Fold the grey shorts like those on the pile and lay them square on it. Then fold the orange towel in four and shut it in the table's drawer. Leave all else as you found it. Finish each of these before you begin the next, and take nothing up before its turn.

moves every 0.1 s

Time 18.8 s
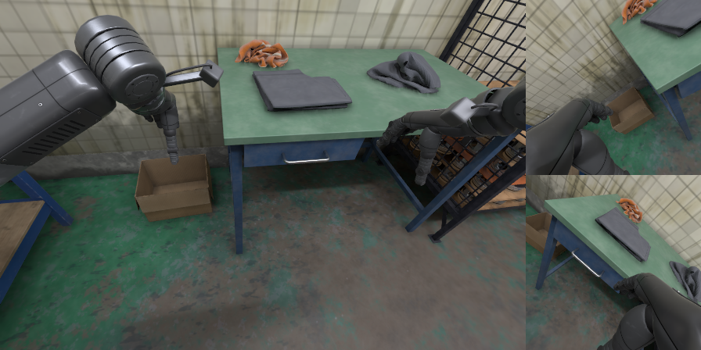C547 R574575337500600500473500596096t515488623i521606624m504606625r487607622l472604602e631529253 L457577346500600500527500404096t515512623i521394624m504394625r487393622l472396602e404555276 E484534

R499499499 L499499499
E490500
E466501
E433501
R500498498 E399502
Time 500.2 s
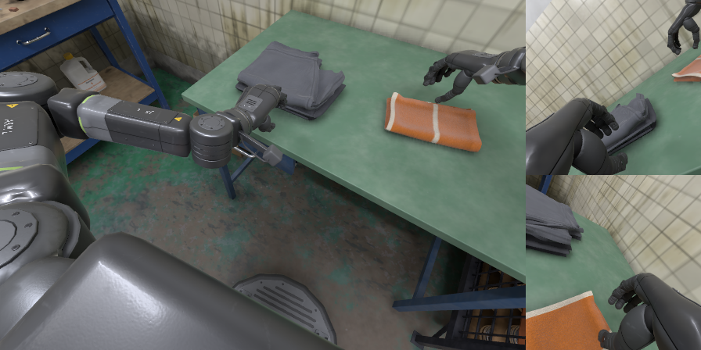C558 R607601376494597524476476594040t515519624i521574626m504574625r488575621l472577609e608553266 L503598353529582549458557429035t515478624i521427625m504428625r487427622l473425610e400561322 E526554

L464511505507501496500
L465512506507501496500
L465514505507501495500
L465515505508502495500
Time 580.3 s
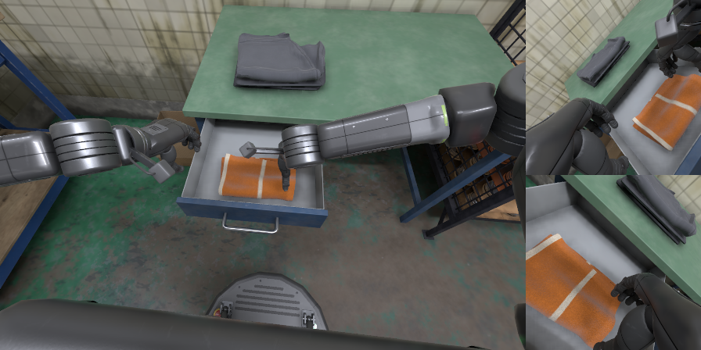C559 R513634333500599484502516599073t515502625i521590626m504591625r488591622l473592608e585549304 L454607328504599513456514411044t515483624i521424625m504424625r487423622l472422609e368553270 E506554

R498524502498501501500e492515502
R499524501e492514502
R500521500
R501516499
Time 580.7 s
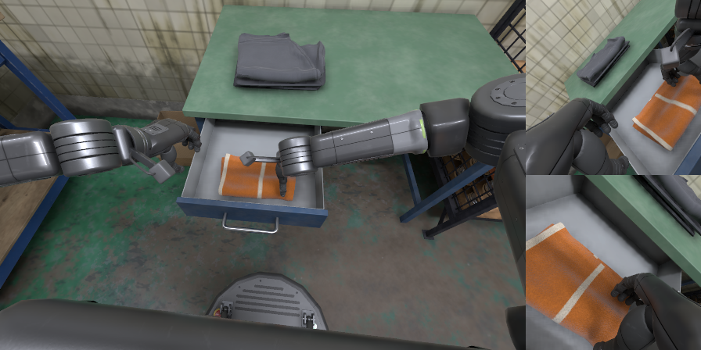C559 R512643333499599483503517598073t515502625i521590626m504591625r488591622l473592608e582555305 L454607328504599513456514411044t515483624i521424625m504424625r487423622l472422609e368553270 E506554

R501508500
R501503499
hold
hold
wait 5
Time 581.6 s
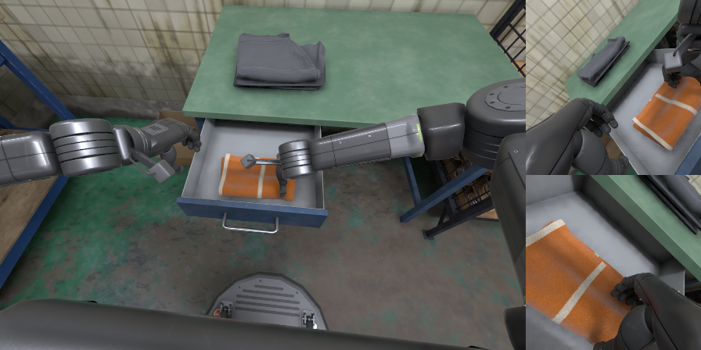C559 R512645333499599483503517599073t515502625i521590626m504591625r488591622l473592608e582557305 L454607328504599513456514411044t515483624i521424625m504424625r487423622l472422609e368553270 E506554

hold
R500499501
R500499503
R499499504
R499499504
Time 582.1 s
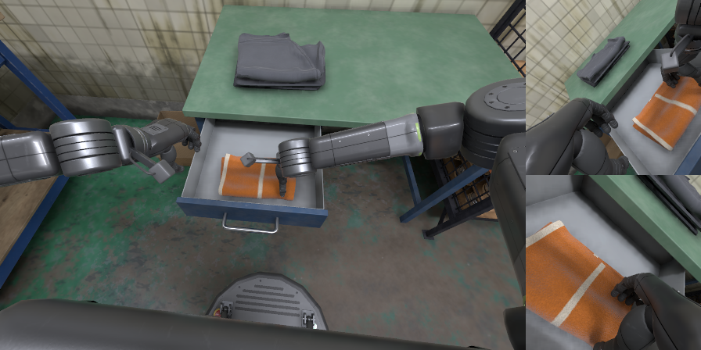C559 R512645335499599483503517599073t515502625i521590626m504591625r488591622l473592608e581557305 L454607328504599513456514411044t515483624i521424625m504424625r487423622l472422609e368553270 E506554

R499499505
R500499505
R500499504
R499499504500501500500
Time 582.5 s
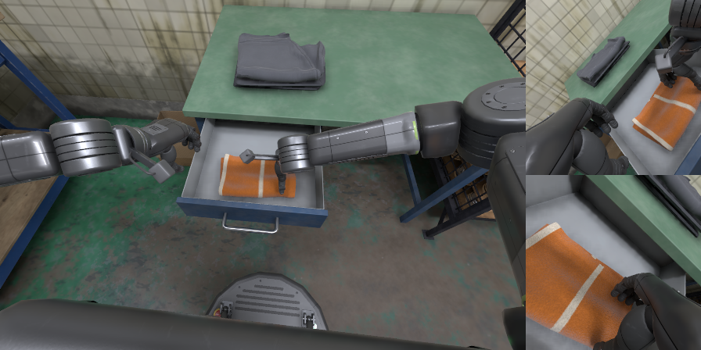C559 R511645337499599483503517599073t515502625i521590626m504591625r488591622l473592608e581557305 L454607328504599513456514411044t515483624i521424625m504424625r487423622l472422609e368553270 E506554

R499499505
R499499505
R500499505
R500499503500500500500
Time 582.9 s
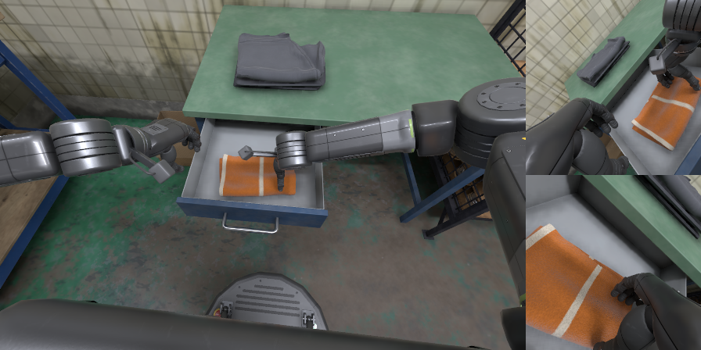C559 R511645339499599483504517598073t515502625i521590626m504591625r488591622l473592608e579557305 L454607328504599513456514411044t515483624i521424625m504424625r487423622l472422609e368553270 E506554

R500499502
hold
hold
hold
R501494499
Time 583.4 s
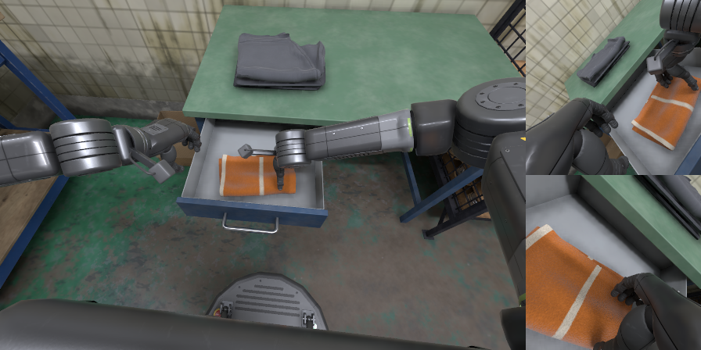C559 R510645340500598483504517598073t515502625i521590626m504591625r488591622l473592608e579557306 L454607328504599513456514411044t515483624i521424625m504424625r487423622l472422609e368553270 E506554

R501487499e500488501
R501478499e503483500
R502472499500499500500e506482499
R505469498501498500500e512481497
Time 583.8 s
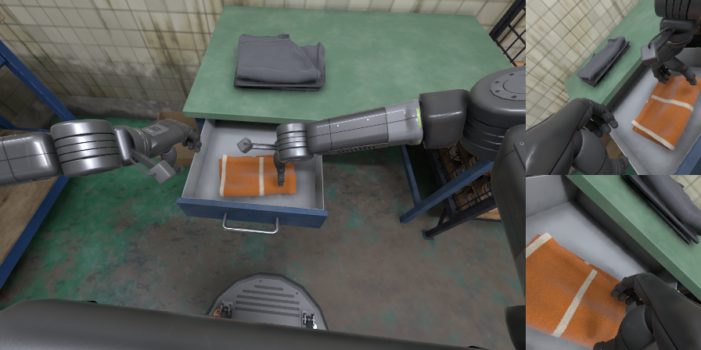C559 R511638340499599483503517598073t515502625i521590626m504591625r488591622l473592608e581552306 L454607328504599513456514411044t515483624i521424625m504424625r487423622l472422609e369553270 E506554

R509470496503497500500e514481496
R511470494505497500500e517480494
R513471494505497500500e518481492
R515472494504497500500e520482490
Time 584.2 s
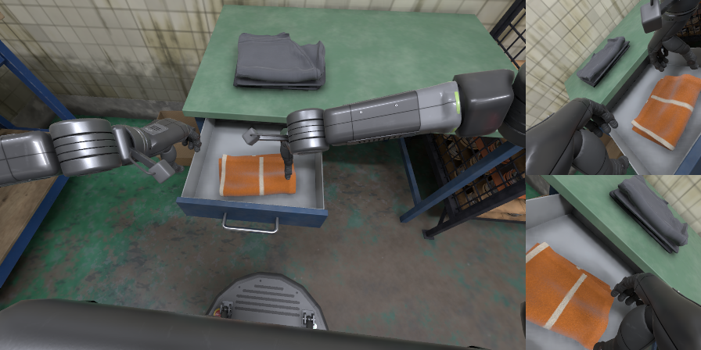C559 R515626338500599488499512599073t515502625i521590626m504591625r488591622l473592608e587544303 L454607328504599513456514411044t515483624i521424625m504424625r487423622l472422609e368553270 E506554

R517474494503497500500e521483489
R519476493503497500500e521485488
R521477492504497500500e525487485
R524481492505496500500e527489482
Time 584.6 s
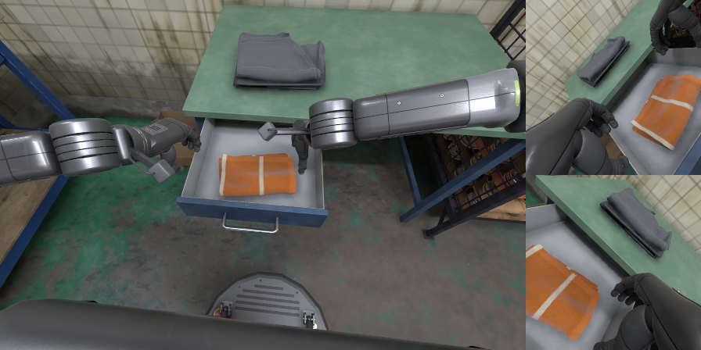C559 R522616336500600494495506600073t515502625i521590626m504591625r488591622l473592608e596538298 L454607328504599513456514411044t515483624i521424625m504424625r487423622l472422609e368553270 E506554

R526486492505496501500e527491480
R529490491505496501500e529495477
R530492492505496501500
R531494493504496500500
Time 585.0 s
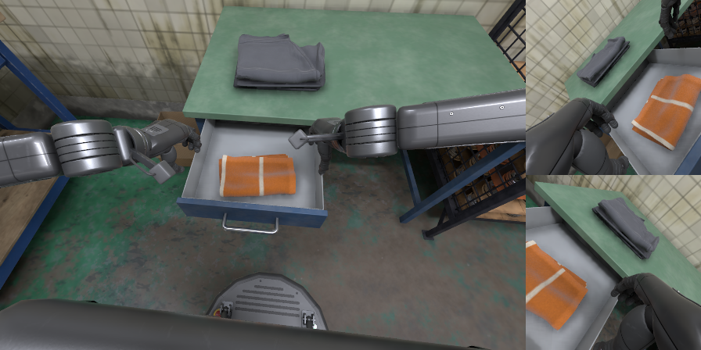C559 R533612334500600501489499599073t515502625i521590626m504591625r488591622l473592608e608536289 L454607328504599513456514411044t515483624i521424625m504424625r487423622l472422609e368553271 E506554

R531496493504496500500
R530496493504497501500
R531496493504497501500
R531496494504497501500
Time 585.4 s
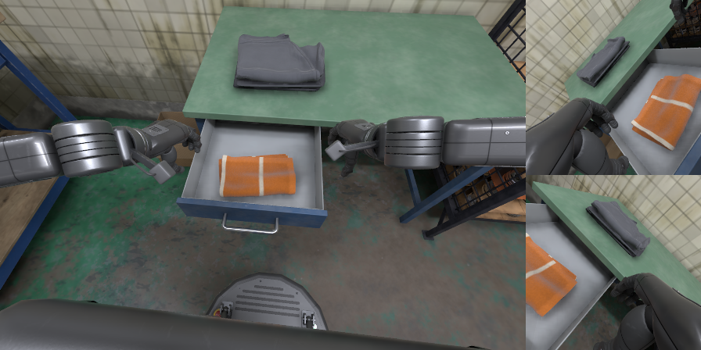C559 R545610331499600507484493599073t515502625i521590626m504591625r488591622l473592608e620538276 L454607328504599513456514411044t515483624i521424625m504424625r487423622l472422609e368553271 E506554

R531497494504497500500e522502466
R531498494503497500500
R530499495503497500500
R524499496503498501500
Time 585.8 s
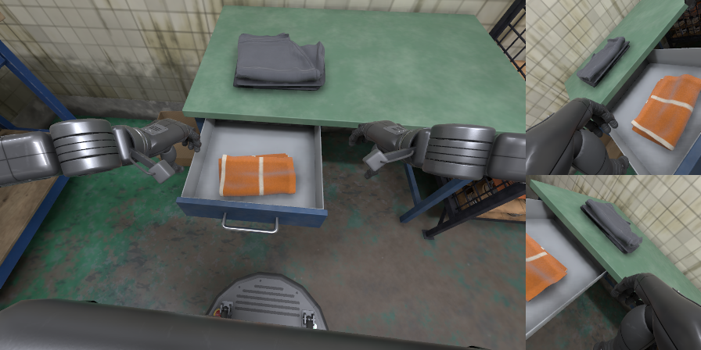C559 R556609329498599511481489597073t515502625i521590626m504591625r488591622l473592608e629539262 L454607328504599513456514411044t515483624i521424625m504424625r487423622l472422609e368553271 E506554

R517499496
R508499498
hold
hold
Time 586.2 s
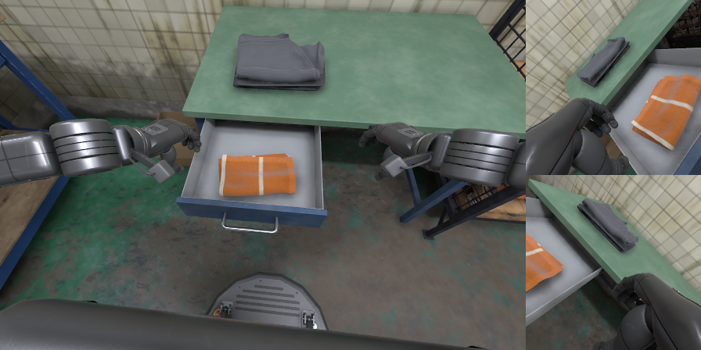C559 R562609329497599513480486597073t515502625i521590626m504591625r488591622l473592608e631540256 L454607328504599513456514411044t515483624i521424625m504424625r487423622l472422609e368553271 E506554

hold
hold
hold
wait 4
L494500499501500499500t500495500i500505500m500505500r500505500l500504500
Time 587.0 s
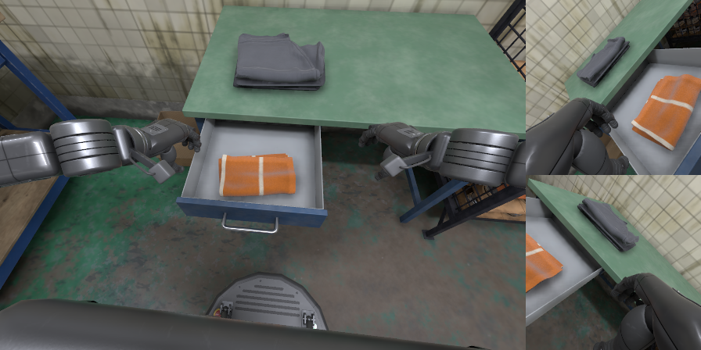C559 R562609329497599513480486597073t515502625i521590626m504591625r488591622l473592608e631540256 L454607328504599513456514411044t515483624i521424625m504424625r487423622l472422609e368553271 E506554

R500500500 L487500499502501499500
L478502499504502498500m500505500r500505500l500504500
L472503499506502496500t500496500i500504500m500505500r500505500l500504500
L468506498507502495500i500504500m500505500r500505500l500505500
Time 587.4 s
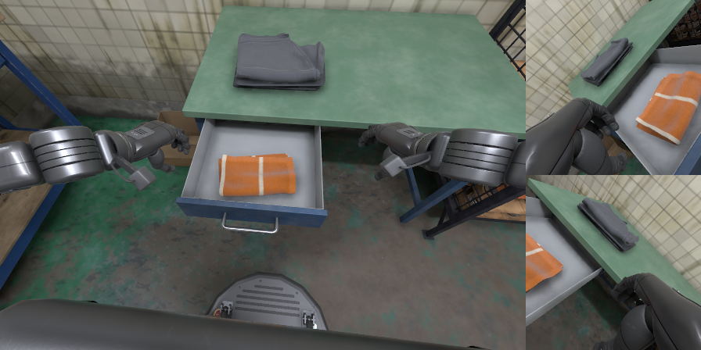C559 R562609329497599513480486597073t515502625i521590626m504591625r488591622l473592608e631540256 L447608328508598518455520413034t515478624i521429625m504430625r487429622l472427609e364551259 E506554

L468507498507502495500t500497500i500504500m500505500r500505500l500505500
R500499500 L470509498507502495500t500497500i500504500m500505500r500505500l501505500
L471510499508503495500t500496500i500504500m500505500r500505500l501506500
L477512499509503495500t500496500i500504500m500505500r500505500l500506500
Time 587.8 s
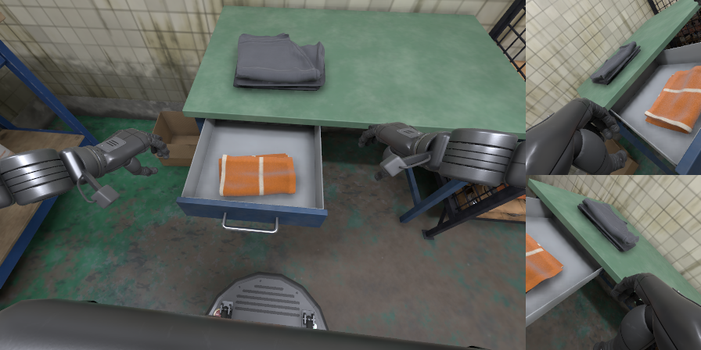C559 R562609329497599513480486597073t515502625i521590626m504591625r488591622l473592608e631540257 L434611328515595528454532417024t515474624i521434625m504436625r487436622l473433610e362547244 E506554

L483513499509503495500t500496500i500505500m500505500r500505500l500506500
L489513497509502495500t500496500i500505500m500505500r500505500l500506500
L493512494508501496500t500496500i500505500m500505500r500505500l500506500
L499510492507500496500t500496500i500505500m500505500r500505500l500506500
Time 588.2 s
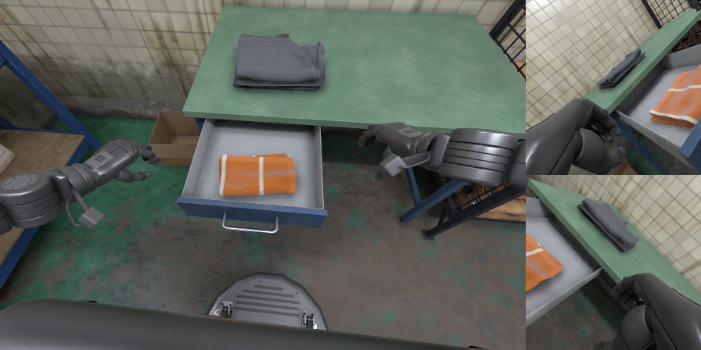C559 R562609329497599513480486597073t515502625i521590626m504591625r488591622l473592608e631540257 L429616327522589539454545423014t515470624i521440625m504442625r487442622l472441610e362551236 E506554

L501510492506499496500t500496500i500505500m500505500r500505500l500506500e504524479
L501510492506499497500t500496500i500505500m500505500r500505500e503518484
L501510491505499498500t500496500i500505500m500505500r500504500e501503496
L501508490504500497500t499495500i500505500e499494500
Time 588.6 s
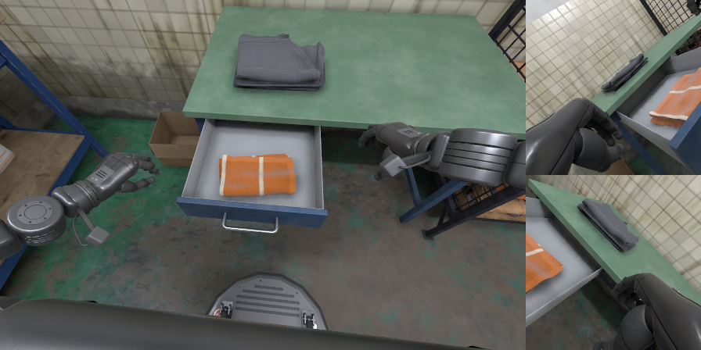C559 R562609329497599513480486597073t515502625i521590626m504591625r488591622l473592608e631540257 L429621324525585547458553427003t516465624i521445626m504448626r487447622l472446610e363558230 E506554

L502507490504501497500t499495500i500504500e499493503
L502506491504500497500t500495500e499494504
L502507490504500497500t500495500e498492509
L501511484506499497500t501496499i500504499m500501500e498489517
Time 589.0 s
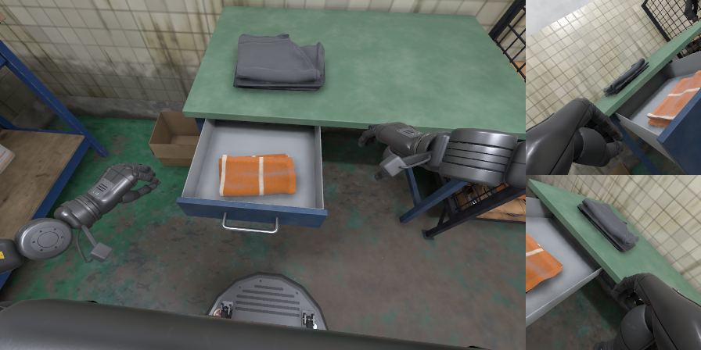C559 R562609329497599513480486597073t515502625i521590626m504591625r488591622l473592608e631540257 L430623320529581552460559430000t515460625i521448626m504450625r487449622l472447610e362555232 E506554

L501516478508499496500t502484494i499510496m501504498
L501518474510499495500t503477490i498514494m501506497
L502520474510499494500t502482492i498511495m501504497
L502520476511499494500t502488495i499508496m500502498
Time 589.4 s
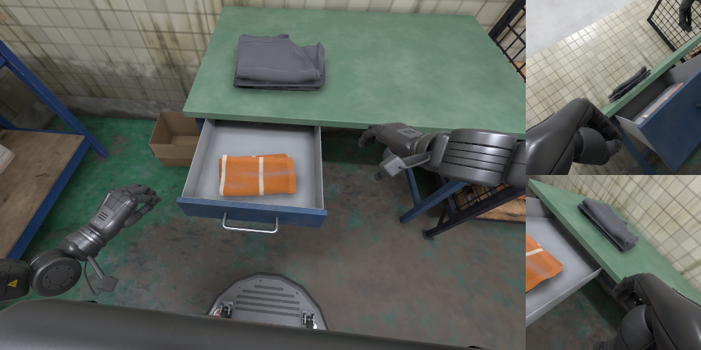C559 R562609329497599513480486597073t515502625i521590626m504591625r488591622l473592608e631541257 L430630310534571562465570438000t514456623i520449626m504451625r487449622l472447610e362552247 E506554

L503520479511499494500t501498499i501504499m500500499
L505520484512497494500t501500499i501503499m499500500e516538546
L509519489512495494500i501503499e519545536
L516518493511493495500e521549525
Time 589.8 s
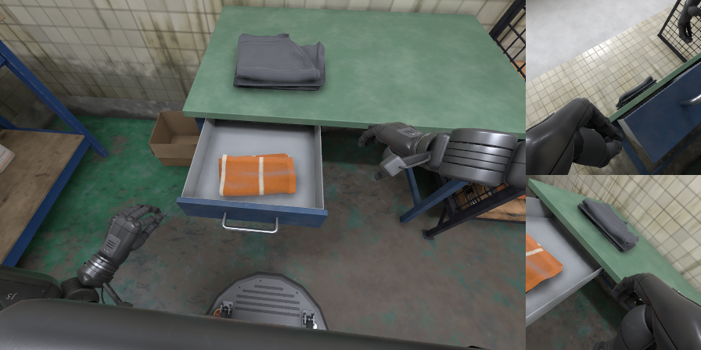C559 R562609329497599513480487597073t515502625i521590626m504591625r488591622l473592608e631540257 L433638303537557574474582449000t514459623i521451625m504450625r487449622l472447610e368566265 E506554

L523517495510492496500t501497499e522550514
L528515496509492497500t501497499i500499500m501500500e521548504
L530512496508493497500e520544497
L530510497507494497500e519539492
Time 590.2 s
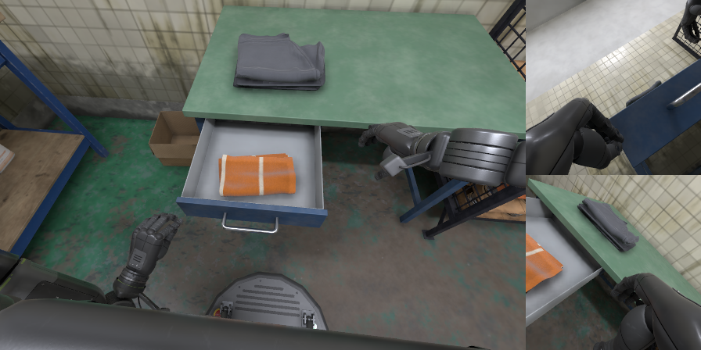C559 R562609329497599513480486597073t515502625i521590626m504591625r488591622l473592608e631540257 L443644302531544584484590459000t514460624i521452625m504450625r487449622l472447610e376585268 E506554

L531509498507494498500e520537489
L531507499506495498500e520534487
L530506499505495498500e521531490
L524505500504496498500e518524493
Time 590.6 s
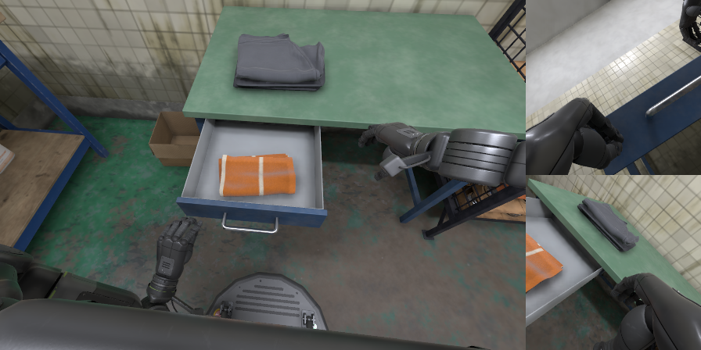C559 R562609329497599513480486597073t515502625i521590626m504591625r488591622l473592608e631540257 L455647301526536590490593466000t514461624i521452625m504450625r487449622l472447610e385600264 E506554

L517503500503498499500e513517495
L509501500502499499500
Li501498500
hold
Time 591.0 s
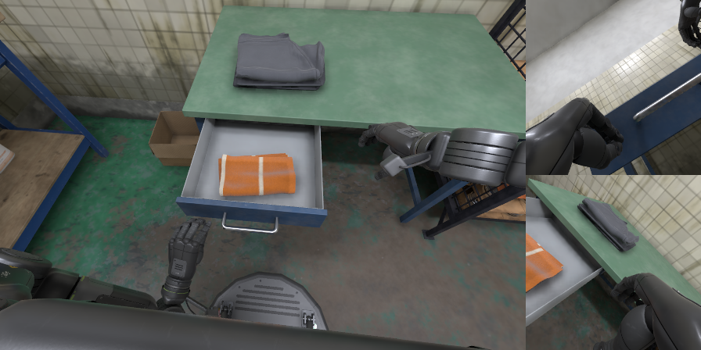C559 R562609329497599513480486597073t515502625i521590626m504591625r488591622l473592608e631540257 L459647301524532592492595469000t514460624i521452625m504450625r487449622l472447610e388604262 E506554

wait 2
Lt500497499
L500500501
L499501502
hold
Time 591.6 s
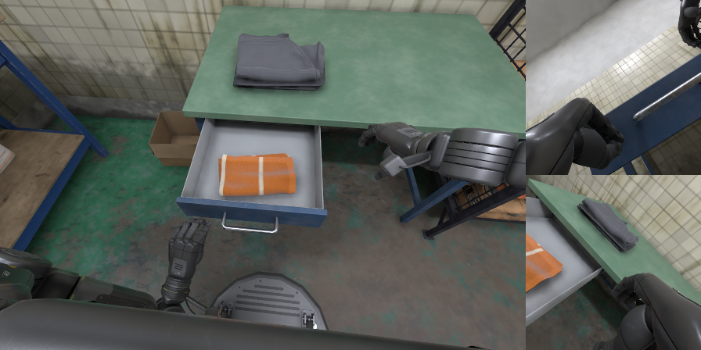C559 R562609329497599513480486597073t515502625i521590626m504591625r488591622l473592608e631540257 L459648302524532591492595469000t514460623i522452625m504450625r487449622l472447610e388604262 E506554

hold
hold
L501499503
L502499506
L502499507
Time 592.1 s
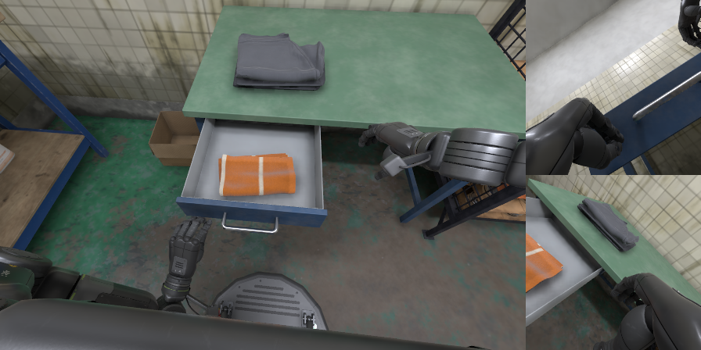C559 R562609329497599513480486597073t515502625i521590626m504591625r488591622l473592608e631540257 L459648303524532591492595469000t514460623i522452625m504450625r487449622l472447610e388604263 E506554

L501499507
L500499507
L500499507
L500500507
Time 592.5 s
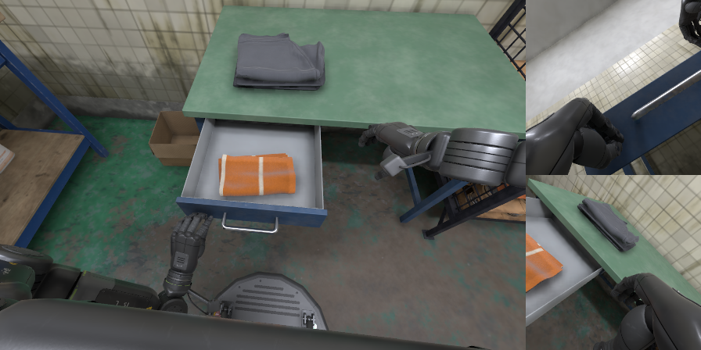C559 R562609329497599513480486597073t515502625i521590626m504591625r488591622l473592608e631540257 L460648306524532591492595469000t514460623i522452625m504450625r487449622l472447610e389604264 E506554

L500500507
L501499507
L501499509
L501500512m500499501
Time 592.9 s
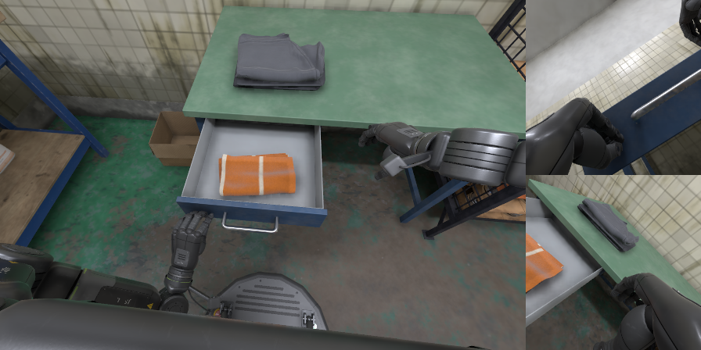C559 R562609329497599513480486597073t515502625i521590626m504591625r488591622l473592608e631540257 L460648307524532591492595469000t514461624i522452625m505452623r488451620l472447610e389604265 E506554

L501500516r500498501
L502501519
L502501521
L502501523
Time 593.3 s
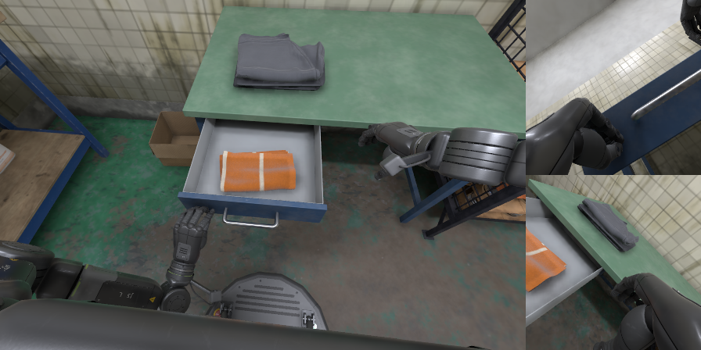C559 R562609329497599513480486597073t515502625i521590626m504591625r488591622l473592608e631540258 L461647311524532591492595469000t514461624i522453625m505453623r488452620l472447610e389604266 E506554

L502501524
L502501525
L502501525
L503501525
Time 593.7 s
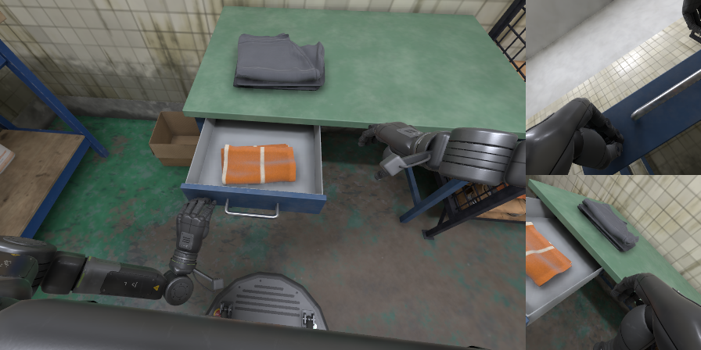C559 R562609329497599513480486597073t515502625i521590626m504591625r488591622l473592608e631540258 L461648318524532592492595469000t514461624i522453625m505453623r488452620l472447610e390603268 E506554

L503501525t501497499
L503500525e504497512
L502500525
L502501525
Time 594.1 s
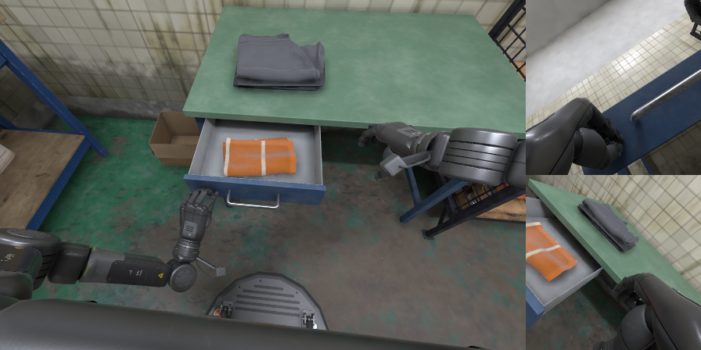C559 R562609329497599513480486597073t515502625i521590626m504591625r488591622l473592608e631540257 L462647325524532591492595469000t514462624i522453624m505453623r488452620l472447610e391603272 E506554

L503501525i501496501
L503501525
L503501524
L503501524
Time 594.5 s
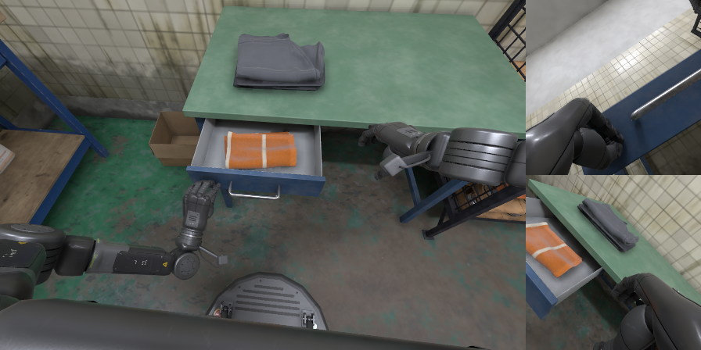C559 R562609329497599513480486597073t515502625i521590626m504591625r488591622l473592608e631540257 L463648332524532592492595469000t514462624i522453624m505453623r488452620l472447610e393603274 E506554

L503500525
L503500525
L503500525
L503500525
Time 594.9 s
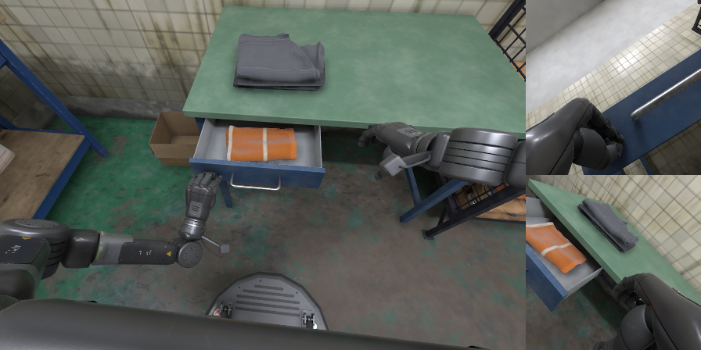C559 R562609329497599513480486597073t515502625i521590626m504591625r488591622l473592608e631540257 L463648339524532592492595469000t514462624i522453624m505453623r488452620l472447610e394603276 E506554

L503500525
L503500524
L503500524i501495501e507497512
L503500524
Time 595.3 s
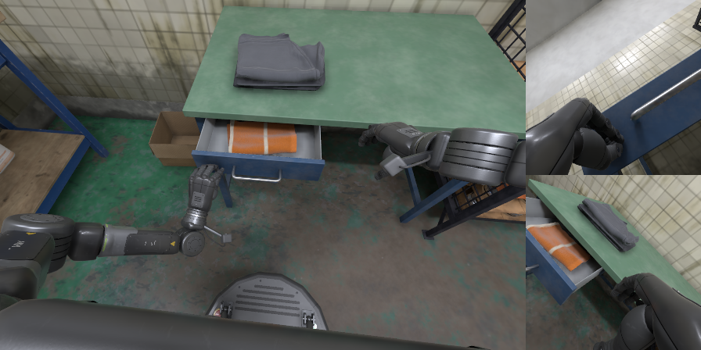C559 R562609329497599513480486597073t515502625i521590626m504591625r488591622l473592608e631540257 L464648346524532591492595469000t514462624i522453624m505453623r488452620l472447610e396602279 E506554

L503500525t500497499
L503501525
L503500525
L503500524
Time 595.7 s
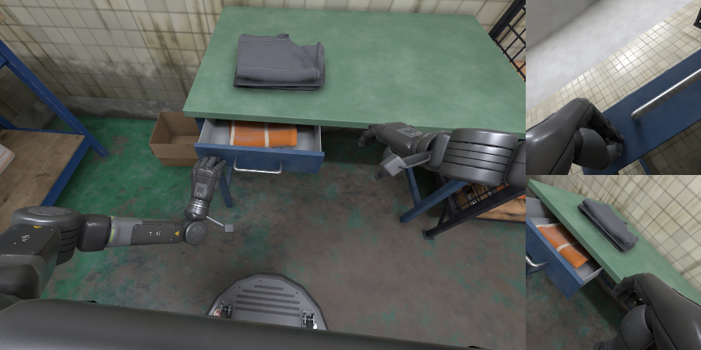C559 R562609329497599513480486597073t515502625i521590626m504591625r488591622l473592608e631540257 L465648352524532592492595469000t514462624i522453624m505453623r488452620l472447610e399602282 E506554

L503501524
L503501524
L503500525
L503500524
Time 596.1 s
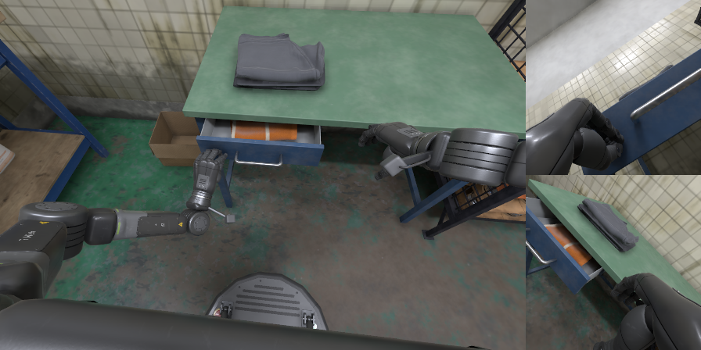C559 R562609329497599513480486597073t515502625i521590626m504591625r488591622l473592608e631540257 L465648360524532592492595469000t514462624i522453624m505454623r488452620l472447610e401602285 E506554

L503500524
L503500524
L503500524
L503500522
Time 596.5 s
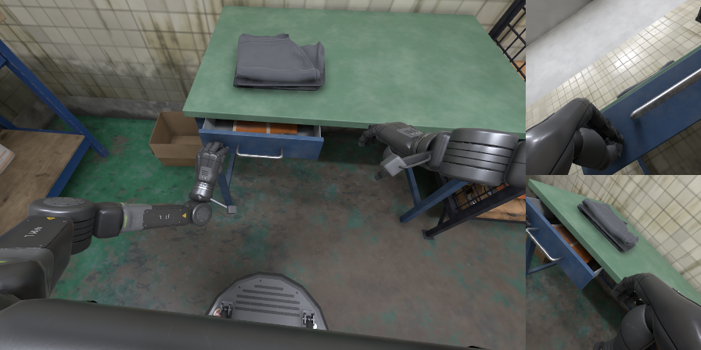C559 R562609329497599513480486597073t515502625i521590626m504591625r488591622l473592608e631540257 L466648367524532592492595469000t514462624i522454624m505454623r488452620l472447610e404602287 E506554

L503500520
L503500517
L503500514
L502500511
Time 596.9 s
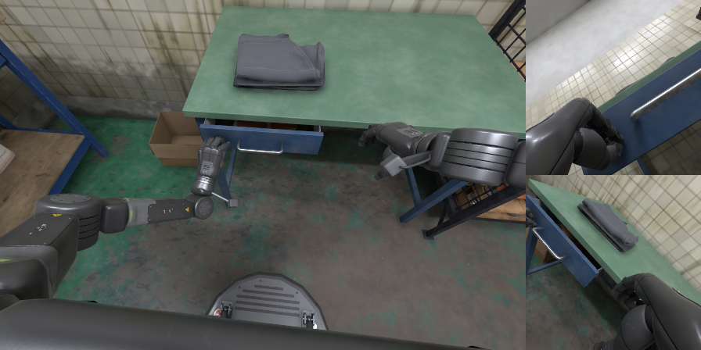C559 R562609329497599513480486597073t515502625i521590626m504591625r488591622l473592608e631540257 L467648371524532592492595469000t514462624i522454624m505454623r488452620l472447610e406603288 E506554

hold
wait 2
L502500507
L502500510
L502500512
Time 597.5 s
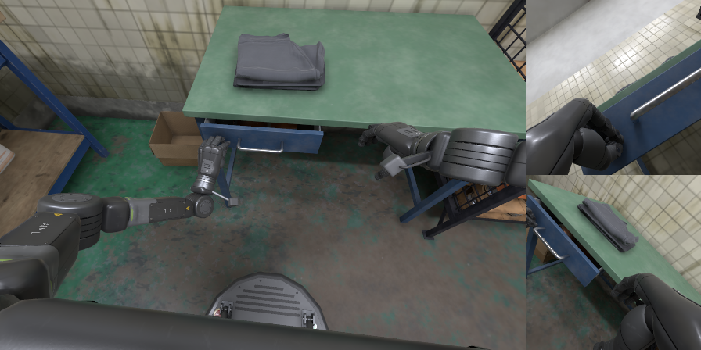C559 R562609329497599513480486597073t515502625i521590626m504591625r488591622l473592608e631540257 L467648372524532592492595469000t514462624i522454624m505454623r488452620l472447610e407603289 E506554

L502500513
L502500513
L502500513
L502500512
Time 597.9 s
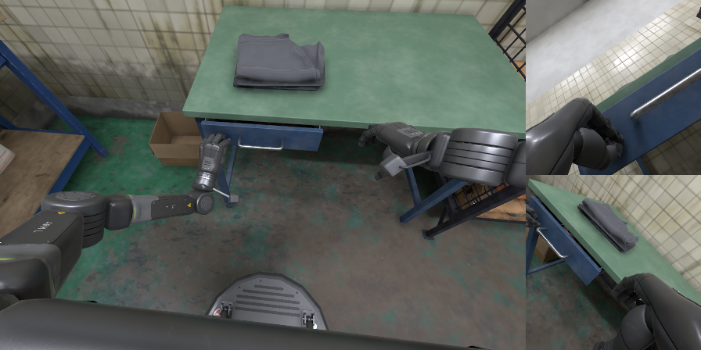C559 R562609329497599513480486597073t515502625i521590626m504591625r488591622l473592608e631540257 L467648375524532592492595469000t514462624i522454624m505454623r488452620l472447610e408603290 E506554

L502500512e508497508
L502500512e508497508
L502500513
L502500513
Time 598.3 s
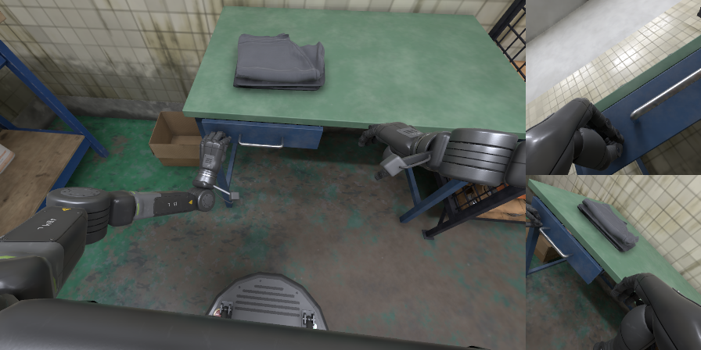C559 R562609329497599513480486597073t515502625i521590626m504591625r488591622l473592608e631540257 L467648377524532592492595469000t514462624i522454624m505454623r488452620l472447610e410602292 E506554

L502500513
L502500512
L502500512
L502500512
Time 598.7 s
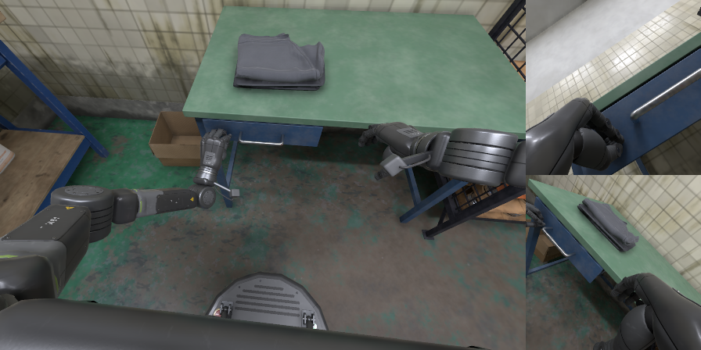C559 R562609329497599513480486597073t515502625i521590626m504591625r488591622l473592608e631540257 L467648380524532592492595469000t514462624i522454624m505454623r488452620l472447610e412602292 E506554

L502500511
L502500510
L502500510
L502500510
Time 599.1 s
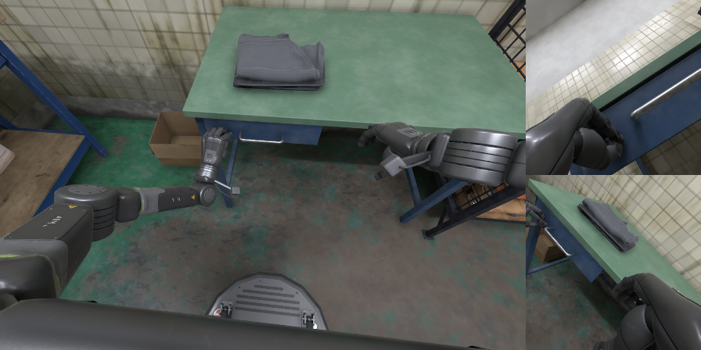C559 R562609329497599513480486597073t515502625i521590626m504591625r488591622l473592608e631540257 L467648382524532592492595469000t514462624i522454624m505454623r488452620l472447610e413602293 E506554

L502500510
L502501510
L502501511
L500501501t500496498
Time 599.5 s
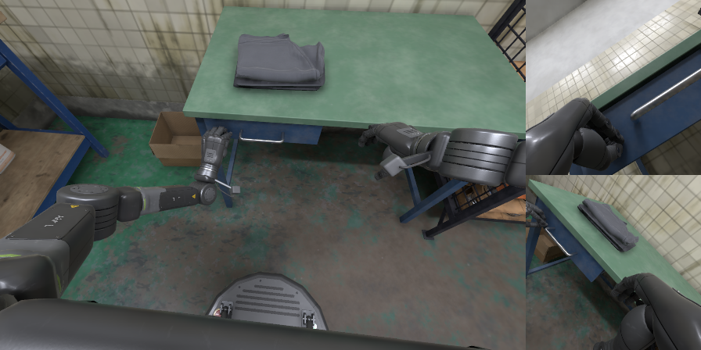C559 R562609329497599514480486597073t515502625i521590626m504591625r488591622l473592608e631540258 L468648383524532592492595469000t513463624i522454624m505454623r488452620l472447610e414602294 E506554

hold
L501500502
Lt500497499
hold
